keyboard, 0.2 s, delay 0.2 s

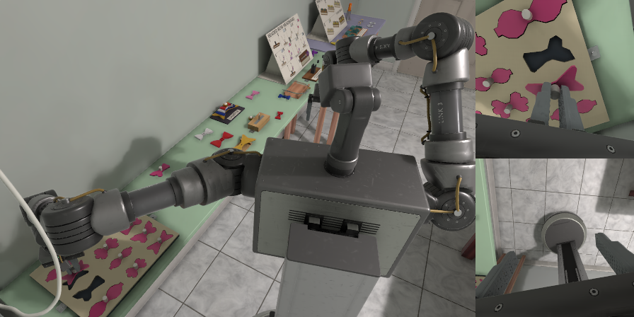R 306 643 933, 0 100 0, 98 0 -21, 110. L -520 934 530, 0 100 -1, -93 0 -37, 13. Base. Camera 1953, 0 66 75, 100 0 0

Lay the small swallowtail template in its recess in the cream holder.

L> a17 f10 w9 x13
